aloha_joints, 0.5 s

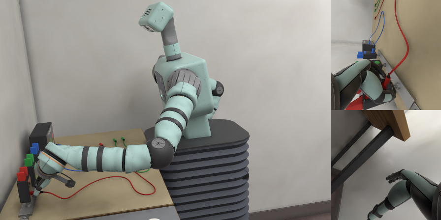R joints -55 19 -23 106 -85 -57 150, 64 -336 623, 31 -27 -91, 70 -58 42, 81, tips 13 -10 103, 18 89 104, 3 90 105. L joints 36 58 -17 80 116 -70 -80, 591 348 846, 58 0 -81, 0 100 0, 11, tips 15 -22 91, 14 -56 92, 6 -36 62. Torso joints 205. Base. Camera 346 1390 1358, -17 -95 -26, -98 19 -5
[0.634, 1.020, -0.292, 1.400, 2.032, -1.223, -1.404, 0.14, 0.015, -0.022, 0.091, 0.014, -0.056, 0.092, 0.006, -0.036, 0.062, -0.967, 0.333, -0.401, 1.848, -1.487, -0.994, 2.616, 1.00, 0.013, -0.010, 0.103, 0.018, 0.089, 0.104, 0.003, 0.090, 0.105, 0.205, 0.000, 0.000, 0.000]

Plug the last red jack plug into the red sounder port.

[0.510, 1.153, -0.223, 1.635, 2.066, -1.193, -1.288, 0.14, 0.015, -0.022, 0.091, 0.014, -0.056, 0.092, 0.006, -0.036, 0.062, -0.968, 0.333, -0.401, 1.848, -1.488, -0.995, 2.618, 1.00, 0.013, -0.010, 0.103, 0.018, 0.089, 0.104, 0.003, 0.090, 0.105, 0.205, 0.000, 0.000, 0.000]
